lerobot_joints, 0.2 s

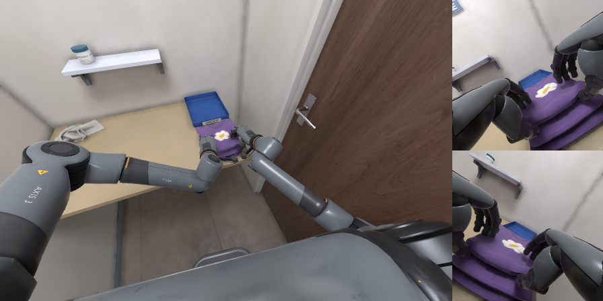R joints 2 34 -28 110 4 -34 41, 594 -161 79, 39 25 -89, 90 12 43, 41, tips 17 18 123, 26 76 124, 6 75 124, -15 72 121. L joints 72 31 -108 100 0 -75 133, 574 -49 75, 43 -13 -89, -90 -12 -42, 43, tips 16 -16 124, 26 -76 125, 6 -75 125, -15 -72 122. Torso joints 683. Base. Head -12 52. Camera 124 -16 631, 60 -13 -79, -21 -98 0
{"right_j1.pos": 2.2, "right_j2.pos": 33.7, "right_j3.pos": -27.8, "right_j4.pos": 109.6, "right_j5.pos": 4.3, "right_j6.pos": -34.3, "right_j7.pos": 41.2, "right_grip.pos": 43, "right_thumb_x.pos": 17.0, "right_thumb_y.pos": 17.8, "right_thumb_z.pos": 123.2, "right_index_x.pos": 26.2, "right_index_y.pos": 75.9, "right_index_z.pos": 124.4, "right_middle_x.pos": 5.6, "right_middle_y.pos": 75.4, "right_middle_z.pos": 124.3, "right_ring_x.pos": -14.9, "right_ring_y.pos": 72.5, "right_ring_z.pos": 120.8, "left_j1.pos": 72.1, "left_j2.pos": 31.4, "left_j3.pos": -108.0, "left_j4.pos": 100.4, "left_j5.pos": 0.3, "left_j6.pos": -75.1, "left_j7.pos": 133.2, "left_grip.pos": 45, "left_thumb_x.pos": 16.5, "left_thumb_y.pos": -16.4, "left_thumb_z.pos": 123.8, "left_index_x.pos": 26.2, "left_index_y.pos": -76.4, "left_index_z.pos": 124.6, "left_middle_x.pos": 5.6, "left_middle_y.pos": -75.0, "left_middle_z.pos": 124.6, "left_ring_x.pos": -14.8, "left_ring_y.pos": -72.4, "left_ring_z.pos": 121.5, "t1.pos": 683.5, "forward.pos": 0.0, "left.pos": 0.0, "turn_left.pos": 0.0, "pan.pos": -11.9, "tilt.pos": 52.0}

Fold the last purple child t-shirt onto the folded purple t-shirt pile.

{"right_j1.pos": 2.4, "right_j2.pos": 34.1, "right_j3.pos": -27.9, "right_j4.pos": 110.1, "right_j5.pos": 4.7, "right_j6.pos": -35.3, "right_j7.pos": 41.2, "right_grip.pos": 44, "right_thumb_x.pos": 16.8, "right_thumb_y.pos": 17.5, "right_thumb_z.pos": 123.2, "right_index_x.pos": 26.6, "right_index_y.pos": 75.8, "right_index_z.pos": 124.2, "right_middle_x.pos": 5.6, "right_middle_y.pos": 76.4, "right_middle_z.pos": 124.2, "right_ring_x.pos": -15.7, "right_ring_y.pos": 75.6, "right_ring_z.pos": 121.3, "left_j1.pos": 72.2, "left_j2.pos": 31.6, "left_j3.pos": -107.6, "left_j4.pos": 100.9, "left_j5.pos": 0.9, "left_j6.pos": -75.2, "left_j7.pos": 133.0, "left_grip.pos": 44, "left_thumb_x.pos": 16.5, "left_thumb_y.pos": -16.9, "left_thumb_z.pos": 123.7, "left_index_x.pos": 26.3, "left_index_y.pos": -76.0, "left_index_z.pos": 124.6, "left_middle_x.pos": 5.6, "left_middle_y.pos": -75.6, "left_middle_z.pos": 124.8, "left_ring_x.pos": -15.7, "left_ring_y.pos": -76.4, "left_ring_z.pos": 121.0, "t1.pos": 683.5, "forward.pos": 0.0, "left.pos": 0.0, "turn_left.pos": 0.0, "pan.pos": -12.1, "tilt.pos": 52.0}
